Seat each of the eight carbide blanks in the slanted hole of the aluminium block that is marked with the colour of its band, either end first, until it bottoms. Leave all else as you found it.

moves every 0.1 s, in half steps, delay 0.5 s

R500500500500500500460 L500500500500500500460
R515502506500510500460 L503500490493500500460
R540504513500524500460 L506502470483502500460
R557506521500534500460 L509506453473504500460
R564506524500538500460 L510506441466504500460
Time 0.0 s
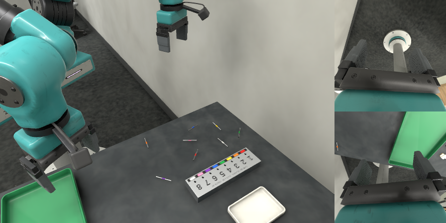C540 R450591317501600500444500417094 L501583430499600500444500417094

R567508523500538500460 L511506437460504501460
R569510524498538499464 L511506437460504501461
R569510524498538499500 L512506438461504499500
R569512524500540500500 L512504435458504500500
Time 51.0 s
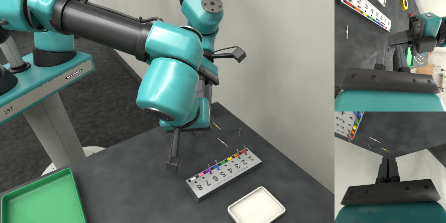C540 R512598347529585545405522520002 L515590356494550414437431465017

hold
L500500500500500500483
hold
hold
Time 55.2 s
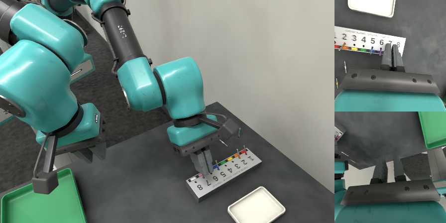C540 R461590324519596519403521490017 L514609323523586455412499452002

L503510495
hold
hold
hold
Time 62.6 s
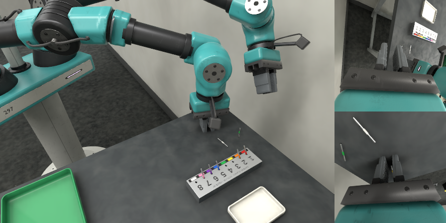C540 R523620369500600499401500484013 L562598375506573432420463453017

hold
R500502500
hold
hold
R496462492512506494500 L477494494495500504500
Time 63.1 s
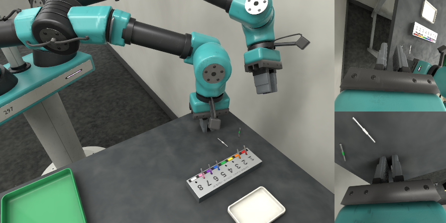C540 R523620369500600499401500484003 L562598375506573432420463453017

R491424481525514489500 L450488487491498509500
R484412467532518486500 L427478482490498510500
R479434458534518487500 L413476480487498511500
R477446447532518486500 L408470481486498512500
R474460440532520486500 L406472484486498512500
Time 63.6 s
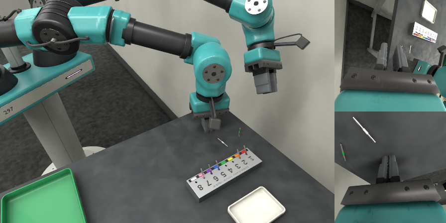C540 R523620370500600499401500484002 L562598375506573432420463453017

R472474439532518486500 L406474480486498512500
R471482440532516486500 L407476476485498514500
R480492456524514490500 L414486466484500516500
R486496471517510493500 L420494453483500517500
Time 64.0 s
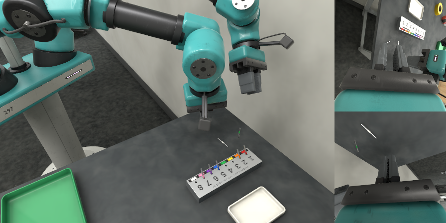C540 R520605363511598519401511497002 L548594372502568427424454455017

L451506455485498514500
R496500495 L477510464489498509500
L492508480494500505500
hold
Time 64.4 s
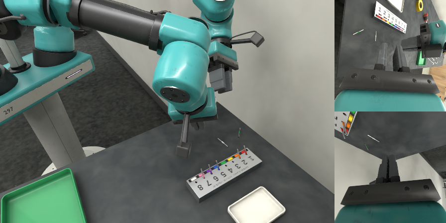C540 R513598349526587541404521516002 L525588367498559419431441459017

hold
hold
L500506490
L498512479
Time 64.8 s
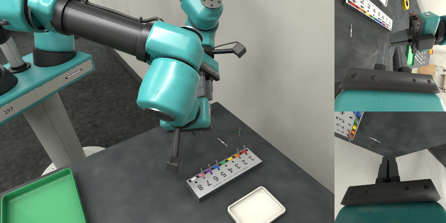C540 R512598347529584545405522520002 L516589359494551414436432464017

L497516473
L497514476
L498510482
L500506490
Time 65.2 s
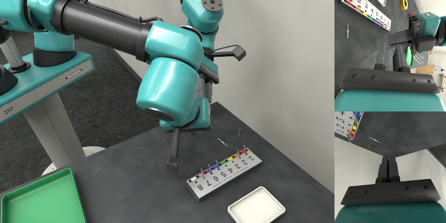C540 R512598347529585545405522520002 L515590357494550414437431465017

hold
hold
L500500500500500500483
L500500500
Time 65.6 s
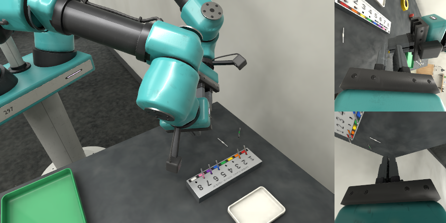C540 R512598347529585545405522520002 L515592352493550414437431465017

hold
hold
R500500500500500500515
hold
hold
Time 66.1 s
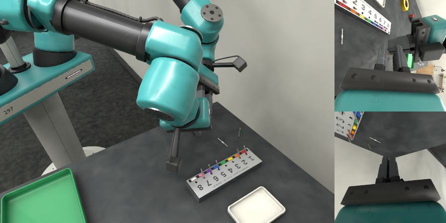C540 R512598347529585545405522520002 L515593351493550414437431465017

hold
R498500496 L501500498501500498500
R485498470493496500500 L510504490513502489500
R466496441483490500500 L518506481524504480500
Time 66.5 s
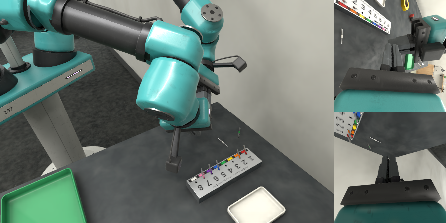C540 R512598347529585545405522520011 L515593351493550414437431465002

R439506437477484501500 L524510473527504475500
R413520446472482502500 L531514470530504472500
R400528458470482501500 L533520467531504473500
R400530471470482501500 L536520467530504472500
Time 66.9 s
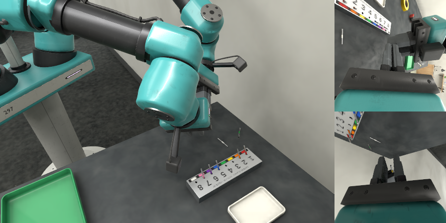C540 R512598346529585544404522519017 L515593351494552415436432464002

R421526476476484503500 L536526467530504472500
R451514482484490501500 L533528467529504474500
R475508490 L529534469529504474500
L524534473529504474500
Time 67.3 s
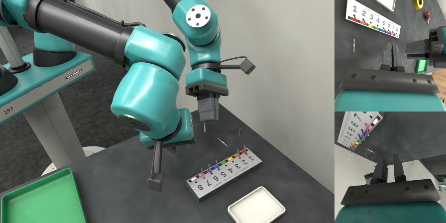C540 R499600334525591533403524506017 L520595346500567425425451456002

L518528478522504479500
L509518487513502485500
L505510493509500491500
hold
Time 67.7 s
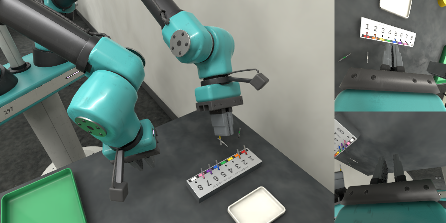C540 R482605328522596519403524491017 L528602339513582444415480451002

L500502500500500500500
hold
hold
L502502497
